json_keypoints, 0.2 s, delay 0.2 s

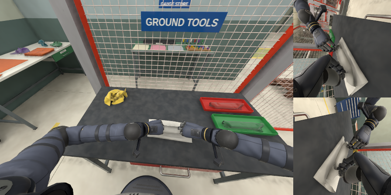R 426 -192 896, 62 1 -78, 2 100 2, 0, tips 16 47 122, 25 55 126, 4 54 125, -13 47 122, -27 49 109. L 426 -25 896, 63 -2 -78, 0 100 -2, 0, tips 12 -46 122, 18 -56 126, 3 -56 125, -13 -49 122, -28 -51 109. Base. Head 5 45. Camera 131 7 1448, 70 6 -71, 9 -100 0
{"right": {"points": [350.7, -193.2, 990.0, 425.5, -202.4, 896.1, 425.8, -182.5, 896.5], "thumb": [15.9, 46.8, 121.6], "index": [25.3, 54.6, 125.9], "middle": [4.2, 53.6, 125.2], "ring": [-12.8, 47.2, 122.1], "little": [-27.4, 49.4, 109.5]}, "left": {"points": [351.1, -23.0, 989.9, 426.4, -15.1, 896.2, 426.4, -35.1, 896.7], "thumb": [12.2, -45.9, 121.5], "index": [18.4, -56.3, 125.8], "middle": [3.2, -56.0, 125.4], "ring": [-12.5, -49.1, 121.7], "little": [-28.0, -51.1, 109.3]}, "base": [0.0, 0.0, 0.000], "head": [0.086, 0.786]}

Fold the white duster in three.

{"right": {"points": [361.1, -193.6, 989.3, 435.7, -202.8, 895.2, 435.9, -182.9, 895.6], "thumb": [19.0, 71.3, 107.3], "index": [18.9, 34.8, 116.6], "middle": [4.7, 43.6, 120.1], "ring": [-12.8, 47.1, 122.1]}, "left": {"points": [360.6, -22.3, 988.9, 435.7, -14.3, 895.1, 435.8, -34.3, 895.6], "thumb": [19.2, -71.9, 107.5], "index": [19.7, -36.2, 116.5], "middle": [4.4, -45.9, 120.3], "ring": [-12.5, -49.0, 121.7], "little": [-28.0, -51.0, 109.3]}}
